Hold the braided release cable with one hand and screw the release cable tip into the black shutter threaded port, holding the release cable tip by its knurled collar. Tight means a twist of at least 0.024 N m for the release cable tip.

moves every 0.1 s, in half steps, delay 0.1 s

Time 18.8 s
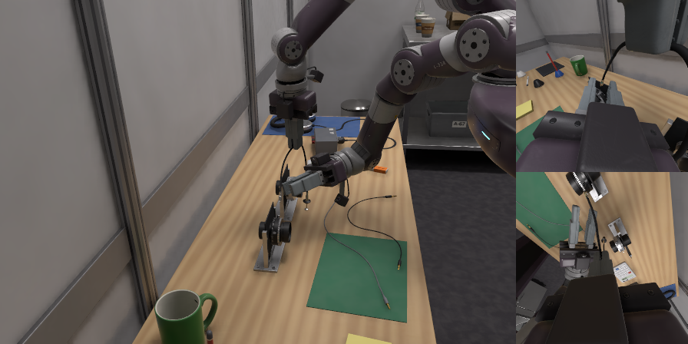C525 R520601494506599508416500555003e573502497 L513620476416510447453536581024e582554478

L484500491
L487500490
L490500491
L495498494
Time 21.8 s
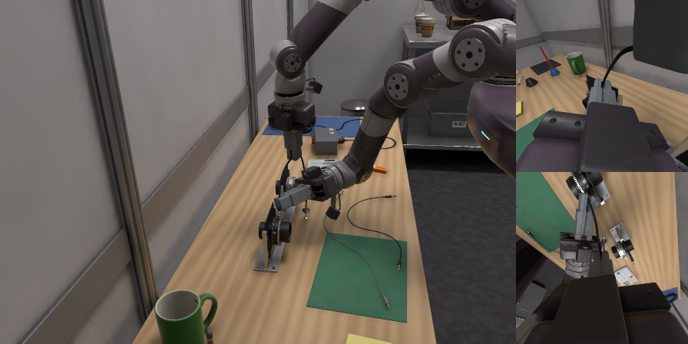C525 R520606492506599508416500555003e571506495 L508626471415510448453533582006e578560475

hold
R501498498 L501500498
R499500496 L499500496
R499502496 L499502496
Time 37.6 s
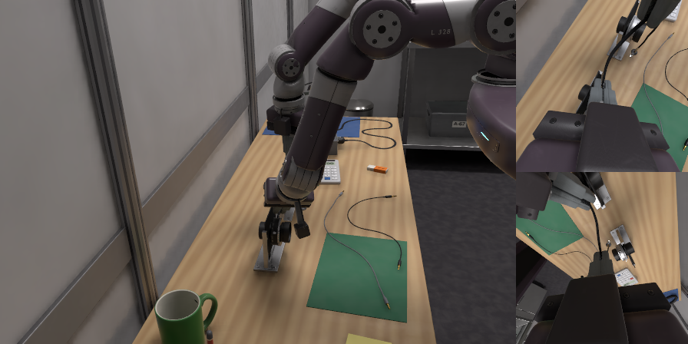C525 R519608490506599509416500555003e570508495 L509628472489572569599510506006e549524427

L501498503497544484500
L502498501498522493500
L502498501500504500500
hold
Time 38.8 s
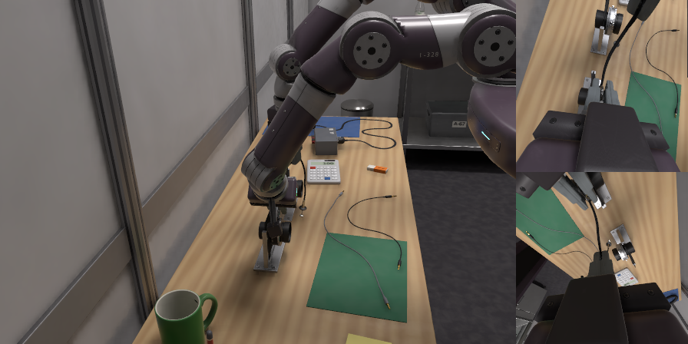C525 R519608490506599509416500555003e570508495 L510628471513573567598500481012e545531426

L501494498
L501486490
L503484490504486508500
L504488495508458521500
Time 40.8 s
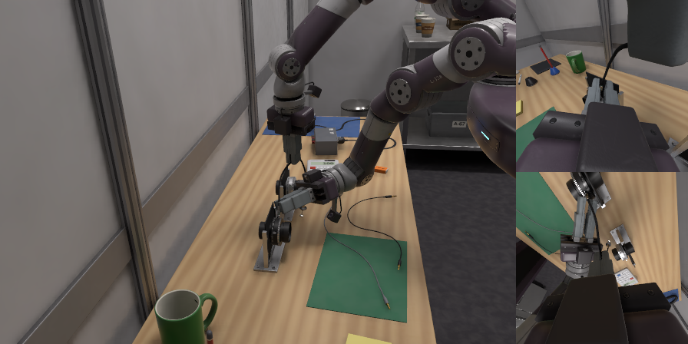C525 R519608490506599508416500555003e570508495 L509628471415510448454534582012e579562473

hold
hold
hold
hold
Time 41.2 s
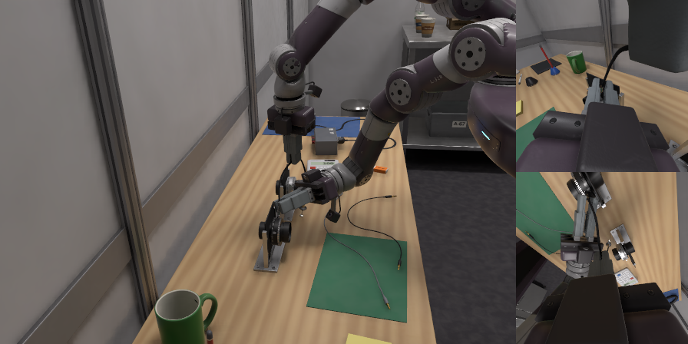C525 R519608490506599508416500555003e570508495 L508627470415510448453534582012e579562473

L503498499501502503488
hold
L503498499500500500500
L503498499
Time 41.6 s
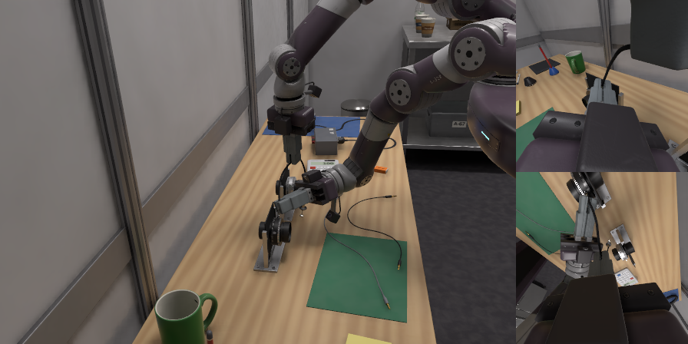C525 R519608490506599508416500555003e570508495 L508628470415510448454533582006e579562473

L501498498499508496500
L500498500495528488500
L500498500495546482500
L498498499494550477500
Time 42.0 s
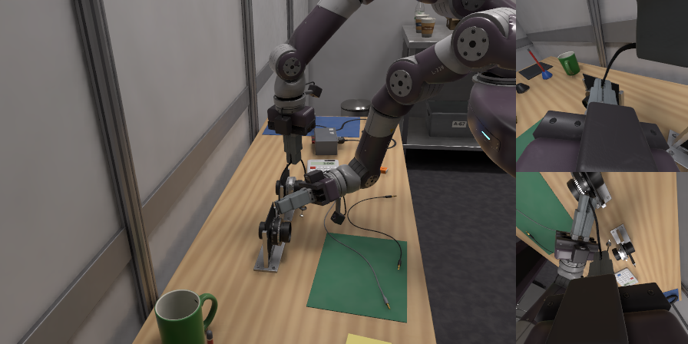C525 R519608490506599508416500555003e570508495 L508628471409515462470537588006e578558472

L498498499493548477500
L497498501493548477500
L497498501493548477500
L497498501494550479500
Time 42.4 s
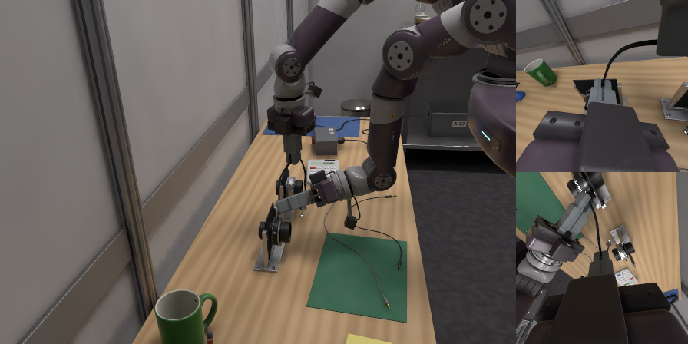C525 R519608490506599509416500555003e570508495 L508628471406533500514542590006e574543464

L497498501494550479500
L497498501492550479500
L497498501492550479500
L499498502492550479500
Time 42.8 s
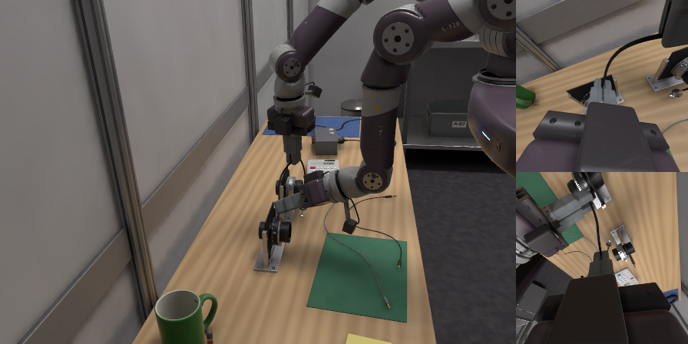C525 R519608490506599509416500555003e570508495 L509628471420550535556538574006e565532449

L499498502493550481500
L499498502493550481500
L499498502493550481500
L502498501493550481500
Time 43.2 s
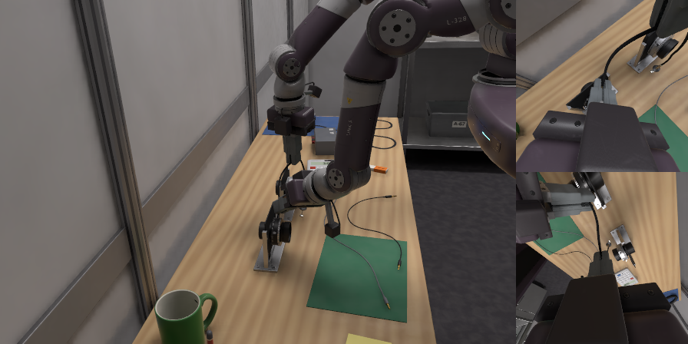C525 R519608490506599509416500555003e570508495 L509628472450563559586526544006e557525434

L502498501493550481500
L501498503493550481500
L501498503495550482500
R504498501 L501498503496550480500
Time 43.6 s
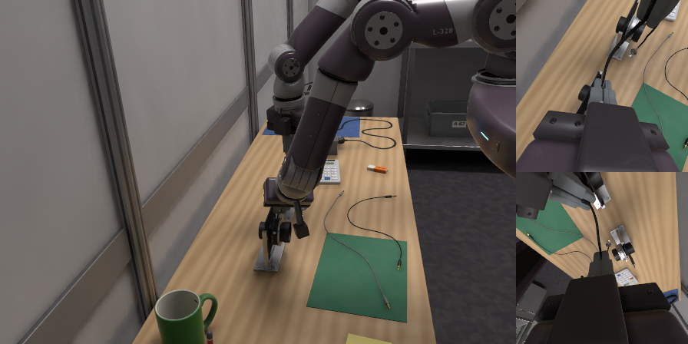C525 R519608490506599509416500555003e570508495 L509628472489572569599510505006e549524427

L502498501497542484500
L503498499498520493500
hold
L503498499501500503500
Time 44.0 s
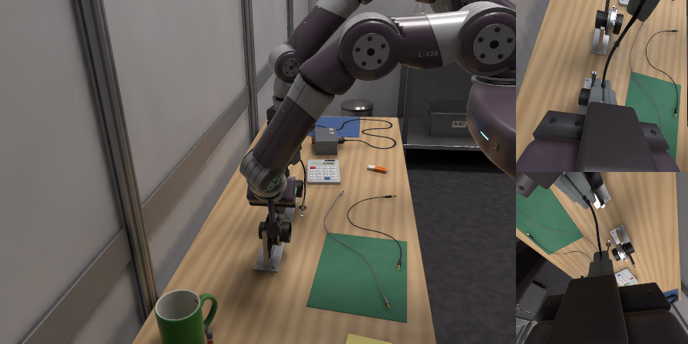C525 R519608490506599508416500555003e570508495 L510628472514573567598499481006e545531426

hold
hold
hold
hold
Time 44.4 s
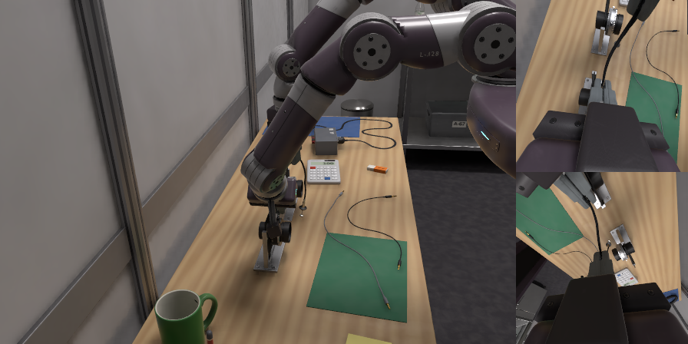C525 R519608490506599508416500555003e570508495 L510628472513573567598500481006e545531426

L503498499500500500510
L503498499500500500506
hold
L499492497
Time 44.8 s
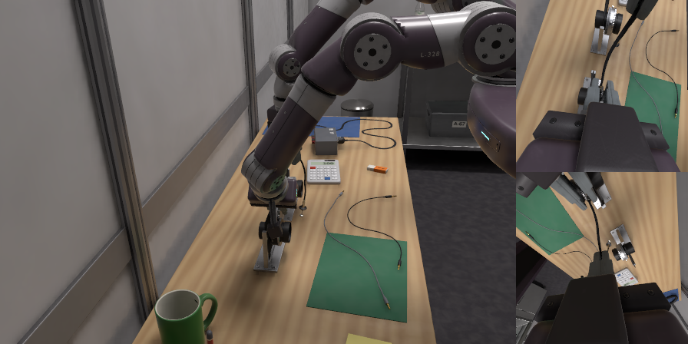C525 R519608490506599509416500555003e570508495 L510628471514573567598500481014e545532426

L500486492
L500484492503482509500
L503488497506454523500
L507492498506438527500
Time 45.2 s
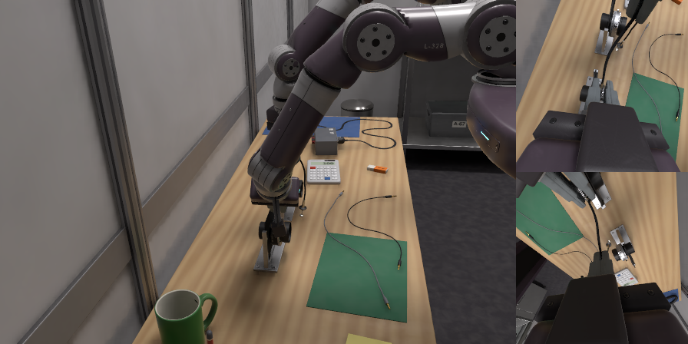C525 R519608490506599509416500555003e570508495 L509626470502572569599505491012e546528424

L509498499506436527500
L508500500506438529500
L506502502506434529500
L503502503507430531500
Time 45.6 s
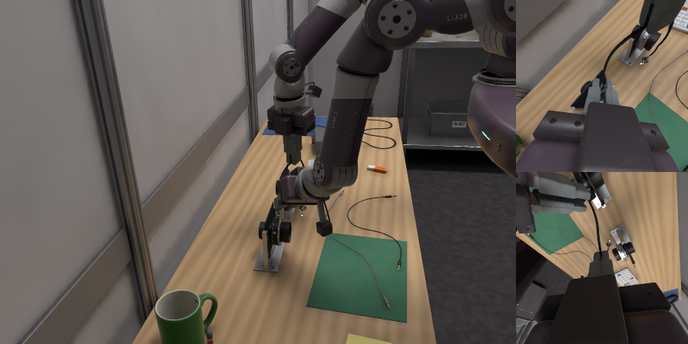C525 R519608490506599509416500555003e570508495 L511626470460566564592523533012e554521429

L503500503506428533500
L503500505508420536500
L504500508508414540500
L504500508510408543500
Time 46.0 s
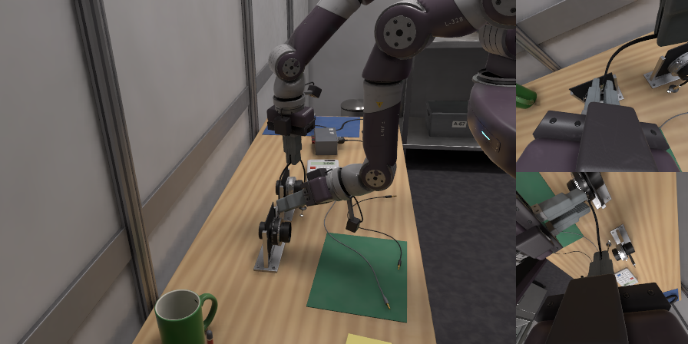C525 R519608490506599509416500555003e570508495 L510627470415546525545540580012e565529448

L505498510509406545500
L506502508510410543500
L501504504510418536500
L496504499507442525500
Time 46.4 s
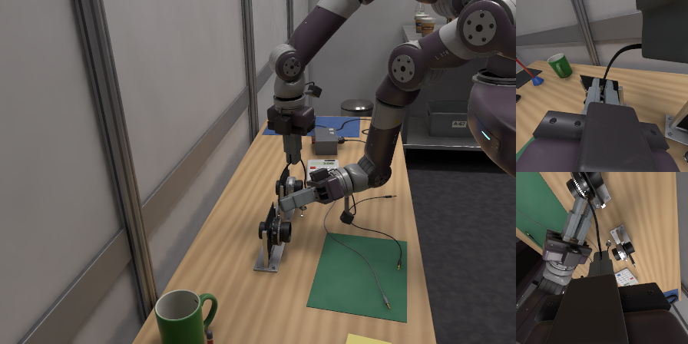C525 R519608490505599508416500555003e570508495 L510627471408516464473538588012e578550471

L494502494503474511500
L494498494
L497498495
hold
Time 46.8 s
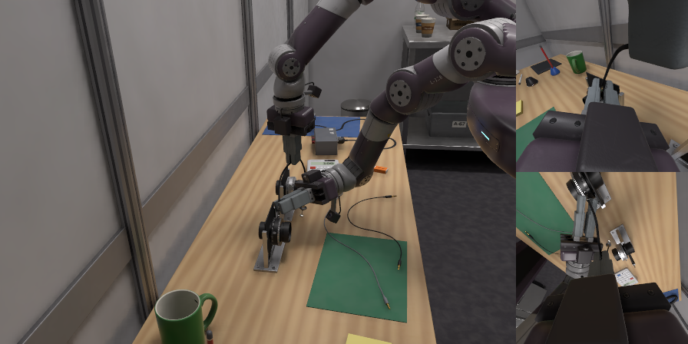C525 R519608490506599508416500555003e570508495 L508628470415510448453534582012e579563473

hold
hold
L502498501502500501500
hold
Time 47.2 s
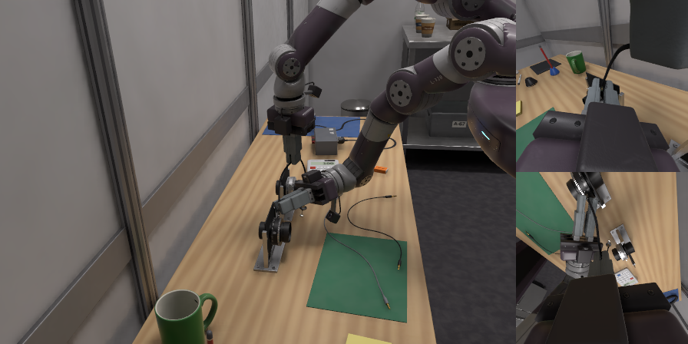C525 R519608490506599508416500555003e570508495 L508628470415510448454534582012e579563473

L503496499500500500488
hold
L501498498
hold
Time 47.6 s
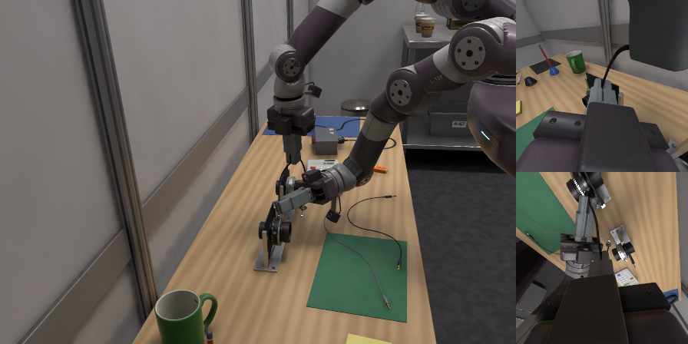C525 R519608490506599508416500555003e570508495 L508628471415510448454534582006e579562473

L501498498500504500500
L500498500499522491500
L498498499495542482500
L498498499494550477500
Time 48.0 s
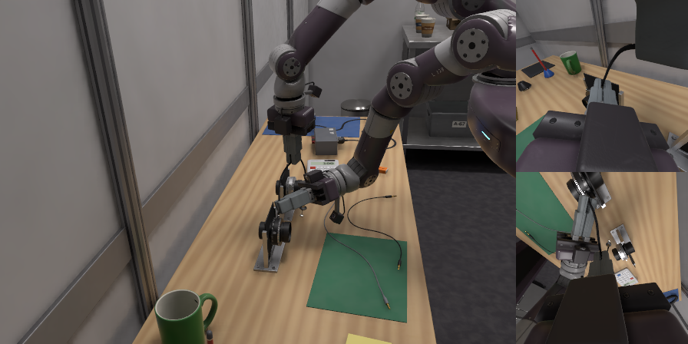C525 R519608490506599508416500555003e570508495 L508628471410514459466536587006e579559472

L498498499493550477500
L497498501492548479500
L497498501492548479500
L497498501493550477500
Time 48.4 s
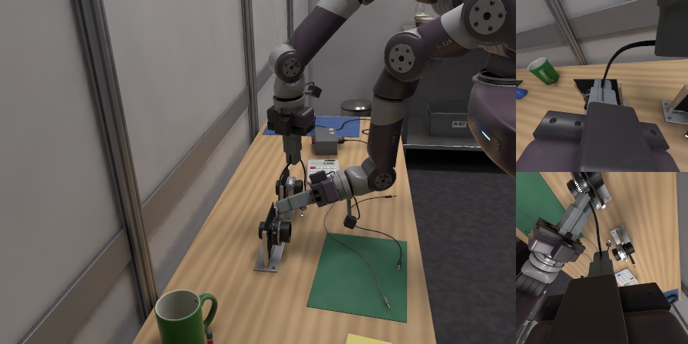C525 R519608490506599509416500555003e570508495 L508628471405531497510542590006e575544465

L497498501492550479500
L497498501494550479500
L497498501494550479500
L497498501492550479500
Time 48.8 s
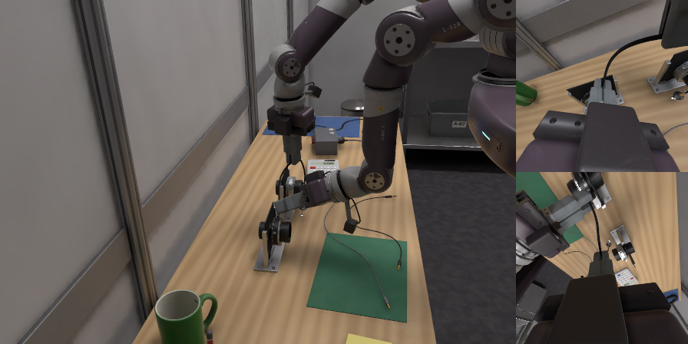C525 R519608490506599509416500555003e570508495 L509628471419549532552538576006e566533450

L499498502491550481500
L499498502493552481500
L499498502493552481500
L499498502493550481500
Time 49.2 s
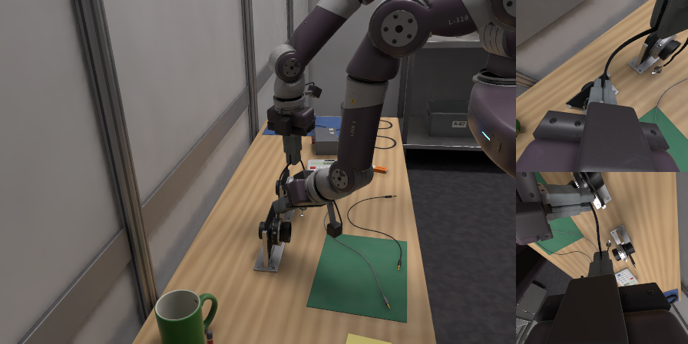C525 R519608490506599509416500555003e570508495 L509628472448562558584527547006e558525435

L499498502493550481500
L501498503493550481500
L501498503495550482500
L501498503495550482500
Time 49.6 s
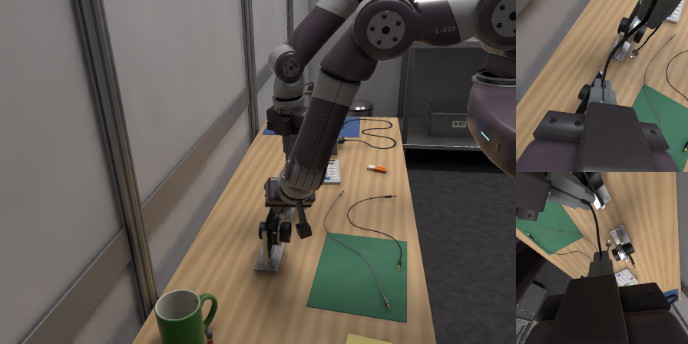C525 R519608490506599509416500555003e570508495 L509628472487571569599511508006e550524427

L502498501495546482500
L502500501497528491500
hold
hold
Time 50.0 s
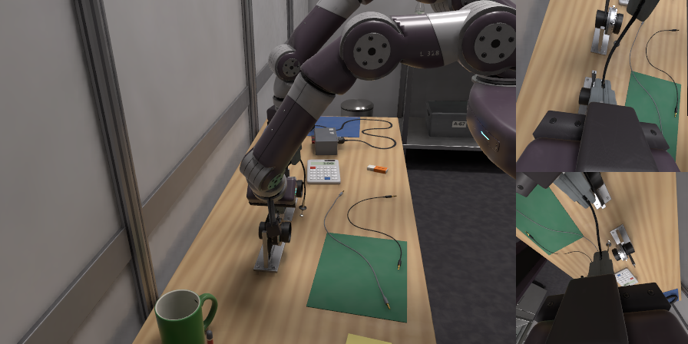C525 R519608490506599509416500555003e570508495 L510628471514573566598499480004e545531426

hold
hold
L504500501500500500510
L504500501500500500508
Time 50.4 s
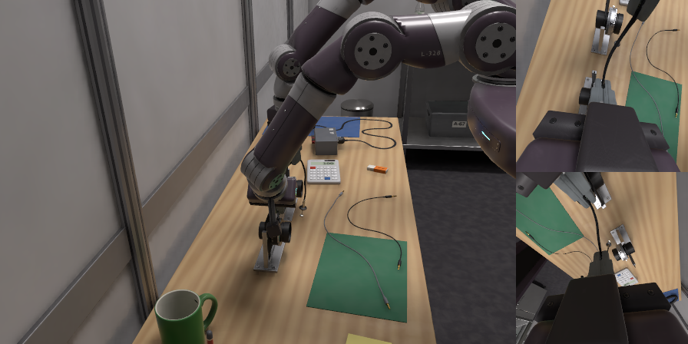C525 R519608490506599509416500555003e570508495 L510628471513573567598500481004e545531426

hold
L501494498
L500488492
L500486492505480510500
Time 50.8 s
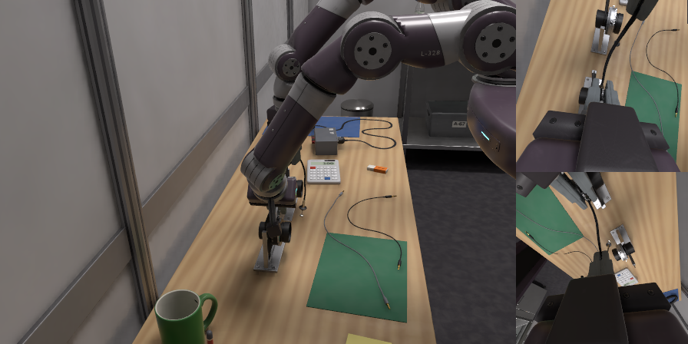C525 R519608490506599509416500555003e570508495 L510628471513573567598500481012e545531426

L501490496507452523500
L505494497508438528500
L509496499506434527500
Re497504503 L508498500506434527500e553496533
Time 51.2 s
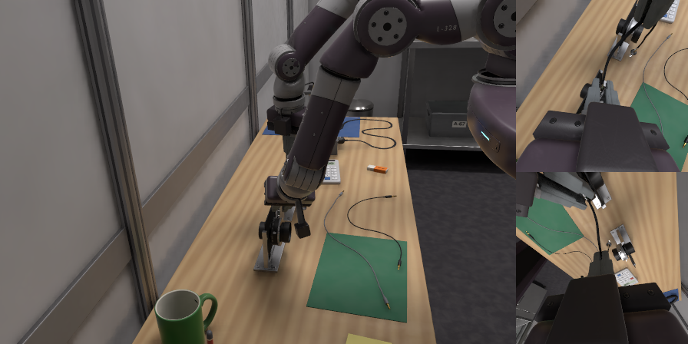C525 R519608490506599509416500555003e570508495 L510626470483570569598514510012e550523425

L506500502506434529500
L503502503507430531500
L501502504506426533500
L501500504507420538500
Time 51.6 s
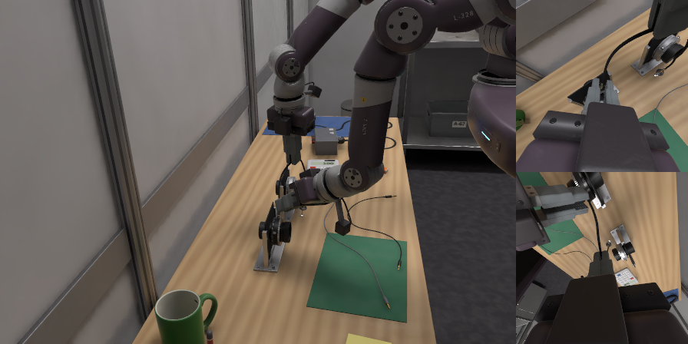C525 R519608490506599509416500555003e570508495 L510627470432557547571533562012e561525436

L503500505508414540500
L504498508510410543500
L503498509509406545500
L505500506510410541500
